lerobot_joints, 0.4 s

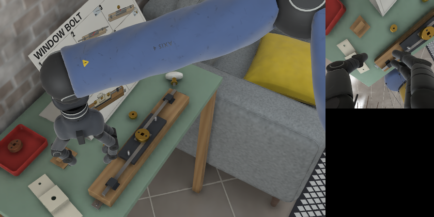R joints -38 136 17 92 -60 34 -81, 759 -600 100, -3 -1 -100, -92 -40 3, 64, tips 0 -44 177, 15 43 178, -15 43 178. Torso joints 448. Base. Camera 466 -67 992, 12 -62 -77, -98 -19 0
{"j1.pos": -37.8, "j2.pos": 136.0, "j3.pos": 16.8, "j4.pos": 91.7, "j5.pos": -59.9, "j6.pos": 33.6, "j7.pos": -80.6, "grip.pos": 42, "thumb_x.pos": 0.0, "thumb_y.pos": -44.1, "thumb_z.pos": 176.6, "index_x.pos": 15.2, "index_y.pos": 42.7, "index_z.pos": 178.0, "middle_x.pos": -15.2, "middle_y.pos": 42.6, "middle_z.pos": 178.1, "t1.pos": 447.8, "forward.pos": 0.0, "left.pos": 0.0, "turn_left.pos": 0.0}

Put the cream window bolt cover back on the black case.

{"j1.pos": -46.8, "j2.pos": 140.8, "j3.pos": 26.4, "j4.pos": 87.0, "j5.pos": -59.6, "j6.pos": 33.4, "j7.pos": -104.7, "grip.pos": 43, "thumb_x.pos": 0.0, "thumb_y.pos": -44.4, "thumb_z.pos": 176.6, "index_x.pos": 15.2, "index_y.pos": 43.3, "index_z.pos": 178.0, "middle_x.pos": -15.2, "middle_y.pos": 43.3, "middle_z.pos": 178.1, "t1.pos": 448.9, "forward.pos": 0.1, "left.pos": 0.1, "turn_left.pos": 0.0}
